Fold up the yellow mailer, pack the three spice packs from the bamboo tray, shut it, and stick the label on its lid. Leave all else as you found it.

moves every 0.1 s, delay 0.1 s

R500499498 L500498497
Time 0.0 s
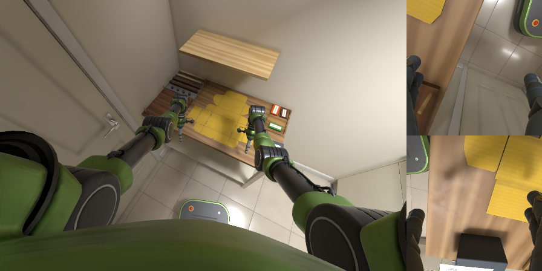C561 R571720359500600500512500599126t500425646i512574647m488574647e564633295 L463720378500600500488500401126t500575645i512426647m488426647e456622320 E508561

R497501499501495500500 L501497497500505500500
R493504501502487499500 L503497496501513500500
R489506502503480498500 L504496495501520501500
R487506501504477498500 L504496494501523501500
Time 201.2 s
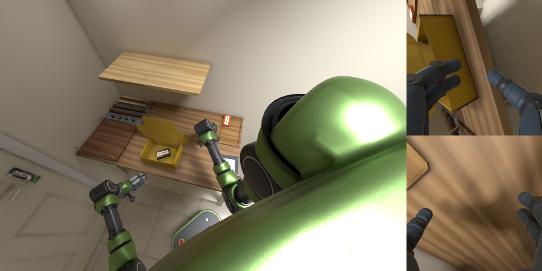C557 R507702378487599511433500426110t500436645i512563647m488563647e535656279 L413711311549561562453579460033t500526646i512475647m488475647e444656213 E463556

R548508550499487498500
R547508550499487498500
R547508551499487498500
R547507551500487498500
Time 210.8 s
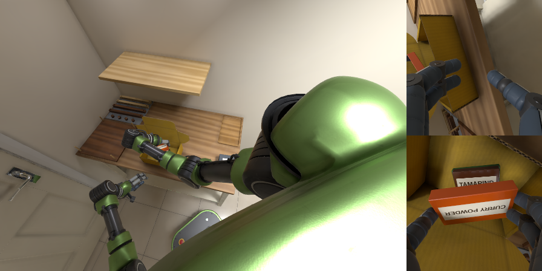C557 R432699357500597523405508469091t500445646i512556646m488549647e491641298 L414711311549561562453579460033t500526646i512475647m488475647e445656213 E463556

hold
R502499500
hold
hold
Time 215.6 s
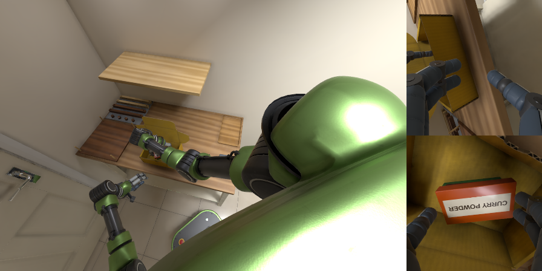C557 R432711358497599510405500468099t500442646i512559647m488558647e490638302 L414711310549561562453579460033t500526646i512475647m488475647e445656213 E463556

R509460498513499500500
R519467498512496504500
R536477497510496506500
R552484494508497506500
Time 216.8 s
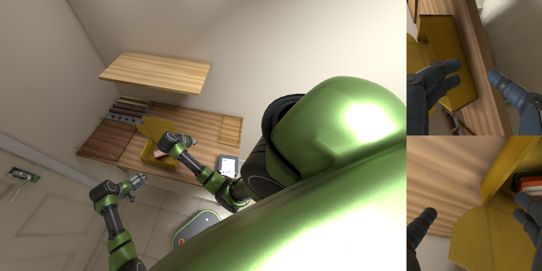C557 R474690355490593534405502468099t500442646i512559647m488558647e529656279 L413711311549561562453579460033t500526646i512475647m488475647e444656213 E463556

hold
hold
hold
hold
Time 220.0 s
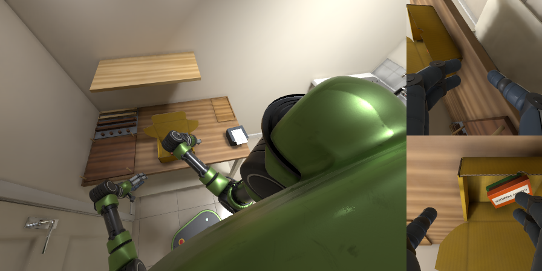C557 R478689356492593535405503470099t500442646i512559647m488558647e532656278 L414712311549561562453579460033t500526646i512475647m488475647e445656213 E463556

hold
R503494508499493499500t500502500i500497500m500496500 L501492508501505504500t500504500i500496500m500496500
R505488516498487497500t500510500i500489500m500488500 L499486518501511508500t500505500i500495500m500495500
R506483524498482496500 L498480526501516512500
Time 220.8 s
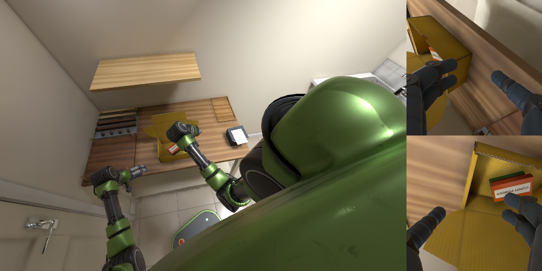C557 R481682367489595528418507443066t500457646i512542647m488540647e530656281 L412703323551570550430568477043t500531646i512470647m488471647e439654224 E463556

R508481526498479495500t500511500i500488500m500490500 L499475529502518513500
R508482526498479495500t500505500i500495500m500495500 L499476529502518513500
R507483526499479496500t500506500i500495500m500496500 L499476529502519513500
R506485524499481496500t500505498i500497499m500497499 L499476530502519514500
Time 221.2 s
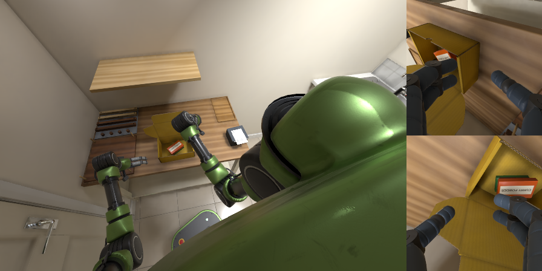C557 R483676376488597522436509424049t500466646i512533647m488531647e527655286 L412695333550577540417556495043t500531646i512470647m488471647e436651234 E463556

R506487521499483496500t500511497i500492498m500492498 L499476530502518514500
R505489518499485496500t500501500i500498500m500499500 L500476529502518514500
R504491516499487497500t500498501 L500476529502518514500
R503492515499487498500 L500476529501518514500
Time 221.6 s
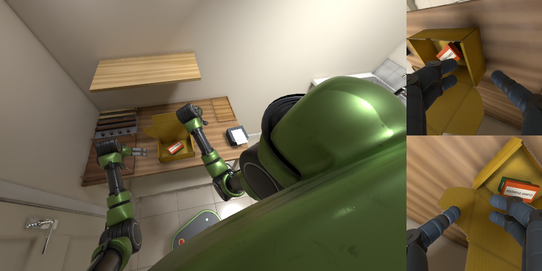C557 R485672383489598518452510413040t500471645i512529646m488528646e526654291 L411687343544584531410541515043t500531646i512470647m488471647e434647244 E463556

R503494515499487498500 L500477529501518514500
R502496516499487497500 L500477529501518514500
R502497517499487497500 L500477528502518514500
R501498516498487497500 L501478528502518513500
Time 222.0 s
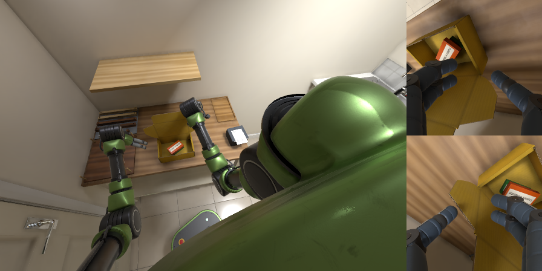C557 R485671388489598515464510407043t500470646i512530647m488529647e525653294 L411680352537590524410528533043t500531646i512470647m488471647e434643251 E463556

R501499516498487498500 L501479528502519514500
R500500515499488498500 L502480528502519514500
R500500513499489498500 L502481528502518514500
R500500508 L503484528502518513500
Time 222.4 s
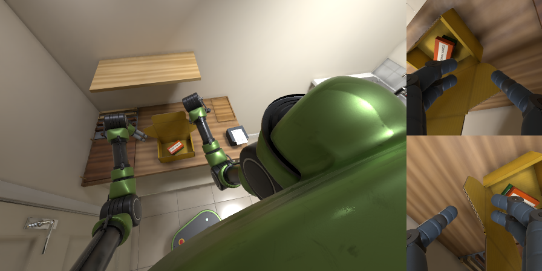C557 R486671394490599511479509403043t500470646i512530647m488529647e524652299 L411674362526595518416513553043t500531646i512470647m488471647e434637260 E463556

L504487527501518513500
R500499500 L506491527501519513500
L507495526501519513500
L508500525501518513500
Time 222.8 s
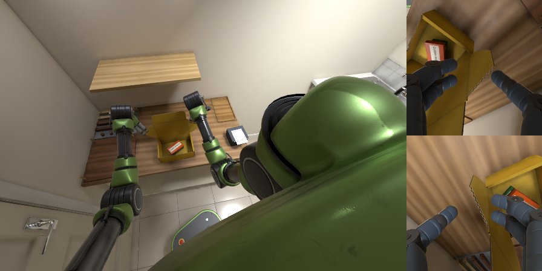C557 R485671395490599510483509402043t500470646i512530647m488529647e523651300 L412670372515598514429501570043t500531646i512470647m488471647e435631267 E463556

L509504522501517512500
L507504515501512508500
L504502507
hold
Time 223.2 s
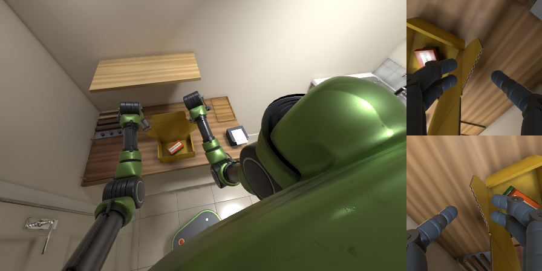C557 R485671395490599510483509402043t500470646i512530647m488529647e523651300 L414671379504599513443492582043t500531646i512470647m488471647e437626272 E463556

hold
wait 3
R499499498 L499499498
hold
hold
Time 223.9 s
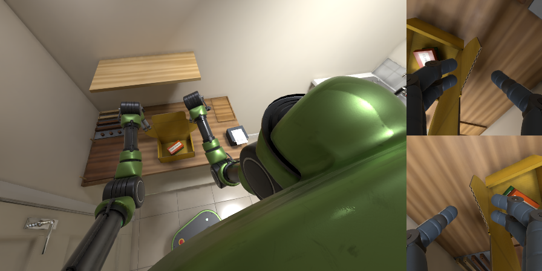C557 R485671395490599510483509402043t500470646i512530647m488529647e523651300 L414671379505599513444492582043t500531646i512470647m488471647e438626272 E463556

hold
R500507495t500505500i500495500m500496500 L500507496t500495500i500505500m500505500
R500515493m500495500 L500515494m500506500
R500521494t500505500i500495500m500495500 L500521494t500495500i500506500
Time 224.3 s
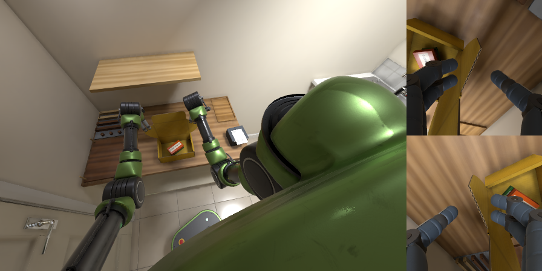C557 R485673395490599510483509402039t500471646i512528647m488528647e523652300 L414672379505599513443492582039t500529646i512472647m488472647e437626272 E463556

R500522496t500505500i500495500m500495500 L500522495t500495500i500506500m500506500
R500521497t500505500i500495500m500495500 L500519497t500495500i500506500m500506500
R500517498t500505500i500495500m500495500 L500517497t500495500i500506500m500506500
R500511498t500505500i500495500m500495500 L500510498t500495500i500506500m500506500
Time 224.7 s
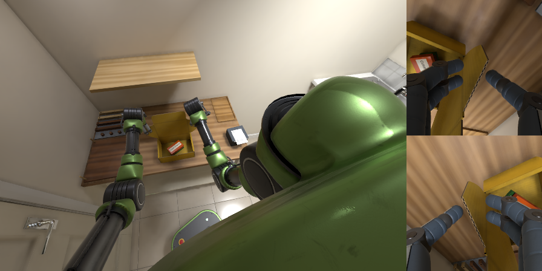C557 R485680394490599510483509402027t500478646i512522647m488522647e525653297 L414680378505599513443492582026t500523646i512479647m488479647e438628271 E463556

Rt500505500i500495500m500495500 L500505498t500495500i500506500m500506500
Rt500505500i500495500m500495500 Lt500495500i500506500m500506500
Rt500505500i500494500m500495500 Lt500495500i500506500m500506500
Rt500505500i500494500m500495500 Lt500495500i500506500m500506500
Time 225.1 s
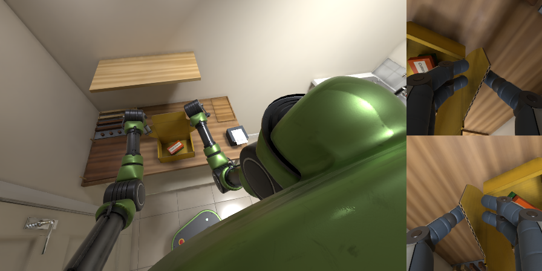C557 R485682393490599510483509402016t500483646i512517647m488516647e525653296 L414682378505599513443492582014t500517646i512486647m488486647e438628271 E463556

Rt500505500i500494500m500495500 Lt500495500i500506500m500506500
Rt500506500i500494500m500495500 Lt500495500i500506500m500506500
Rt500501500i500494500m500495500 Lt500500499i500506499m500501499
Ri500494500m500499500 Lt500497499i500502499m500504498
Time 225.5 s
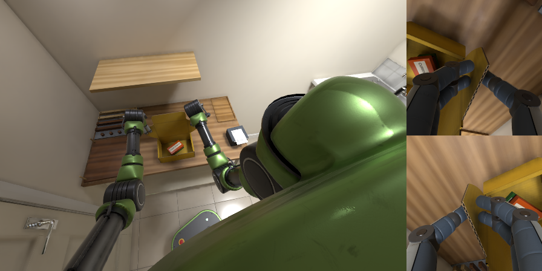C557 R485682394490599510483509402005t500488646i512510647m488511647e525653296 L414682378505599513444492582005t500513646i512492647m488490648e438628271 E463556

R500499497500501501500t500504499i500498499m500498499 L500499497501498500500t500493496i500503497m500507496
R500499489502507504500t500509497i500497498m500495498 L503499489503492498500t500488495i500505497m500510496
R501500479503513507500t500513495i500495497m500492497 L507499479506486495500m500510496
R500500475503519509500i500495497m500491496 L510499476507481493500t500491497m500510496
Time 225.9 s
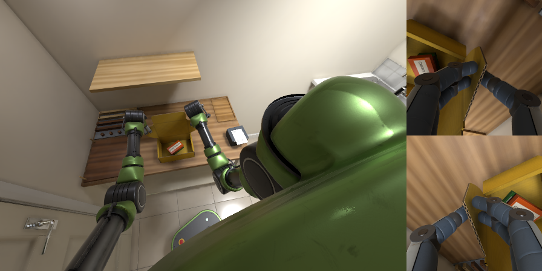C557 R486682392488599512479509403001t500490646i512505646m488511647e526653295 L414682376505599515439491579000t500510644i512496644m488490647e438629269 E463556

R498500475502521509500i500495498m500489496 L512499478506478492500m500510496
R495499481500523509500i500495498 L512499484504477492500
R493500486499523509500m500491496 L512500489503477491500t500491496
R493501489498523509500 L511501493502477491500
